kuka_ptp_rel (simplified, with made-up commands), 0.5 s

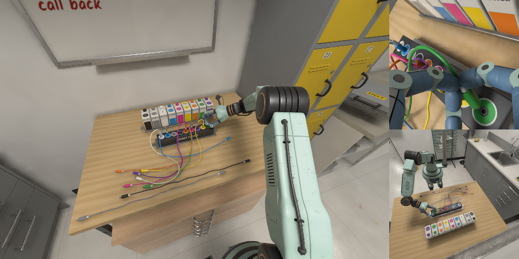R joints 25 49 75 72 70 35, 647 -70 102, 43 76 -49, 6 -57 -82, 2, tips 0 -2 132, 11 8 132, -10 5 131. Torso joints 291. Base. Camera 49 184 646, 68 -23 -70, -32 -95 0

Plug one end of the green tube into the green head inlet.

PTP_REL {A1 0.07, A2 0.35, A3 0.02, A4 0.10, A5 -0.06, A6 -0.38}
GRIP(0.0)
SET_thumb({thumb_x 0.0, thumb_y -1.1, thumb_z 1.2})
SET_index({index_x 1.1, index_y 1.1, index_z 1.2})
SET_middle({middle_x -1.0, middle_y 0.8, middle_z 0.5})
